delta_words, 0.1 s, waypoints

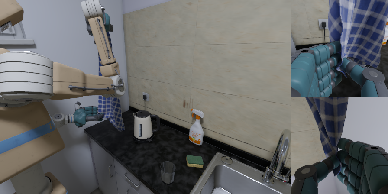R -258 -109 925, -17 14 98, -97 -18 -14, 0, tips 0 -12 179, 43 5 183, 14 5 183, -14 5 183, -43 5 183. L -357 470 942, 80 17 57, 58 0 -81, 0, tips 0 13 180, 43 -6 183, 14 -6 183, -14 -6 183, -43 -5 183. Camera 1515, -1 34 94, 100 3 0

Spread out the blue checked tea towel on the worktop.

R up 23 away 1 tipaway 0 open 1t500525486i500489495m500489495r500489494l500489495 L up 23 tipaway 0t500472485i500512494m500512494r500512494l500512494
